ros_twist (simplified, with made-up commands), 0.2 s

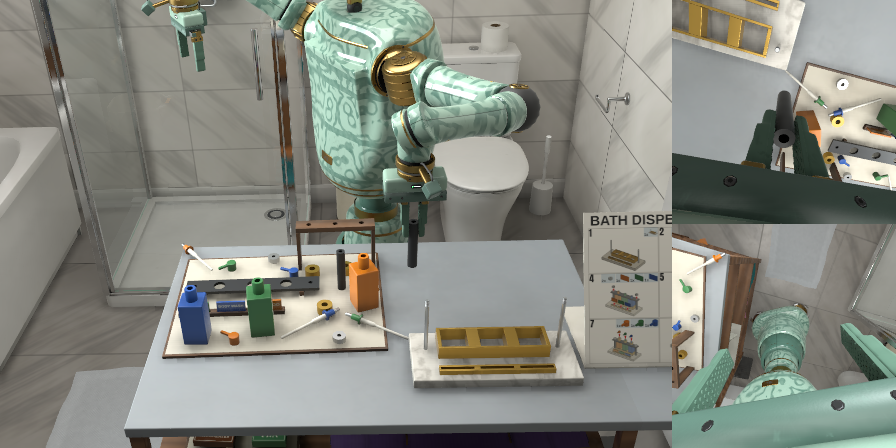R 443 -118 419, 0 0 -100, 0 -100 0, 110. L 277 612 271, -1 -2 -100, 90 -44 0, 18. Base. Camera 945 1614 1032, -38 -76 -53, -88 47 -3

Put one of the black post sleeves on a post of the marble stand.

right_twist: {linear: {x: 0.000, y: 0.000, z: 0.000}, angular: {x: 0.00, y: 0.00, z: 0.00}}
right_gripper: {position: 0.110}
left_twist: {linear: {x: 0.005, y: 0.161, z: -0.034}, angular: {x: 0.00, y: 0.01, z: 0.10}}
left_gripper: {position: 0.012}
cmd_vel: {linear: {x: 0.000, y: 0.000}, angular: {z: 0.00}}
